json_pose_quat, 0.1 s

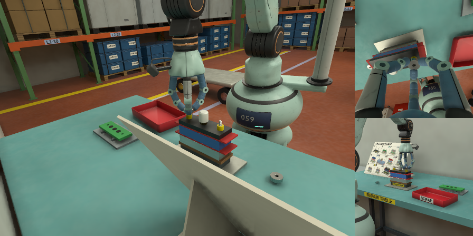R 450 -67 141, -1 -1 -100, -86 -52 1, 20, tips 0 -18 145, 15 10 145, -15 9 145. Base. Camera 898 211 357, -74 -52 -42, -55 83 -7
{"arm": {"position": [0.450, -0.067, 0.141], "rotation": [0.004, 0.871, -0.492, -0.002], "gripper": 0.020, "thumb": [0.000, -0.018, 0.145], "index": [0.015, 0.010, 0.145], "middle": [-0.015, 0.009, 0.145]}, "base": [0.000, 0.000, 0.000]}

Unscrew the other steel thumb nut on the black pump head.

{"arm": {"position": [0.450, -0.067, 0.142], "rotation": [0.004, 0.938, -0.348, -0.001], "gripper": 0.005, "thumb": [0.000, 0.001, 0.135], "index": [-0.008, -0.007, 0.128], "middle": [0.008, -0.004, 0.130]}}
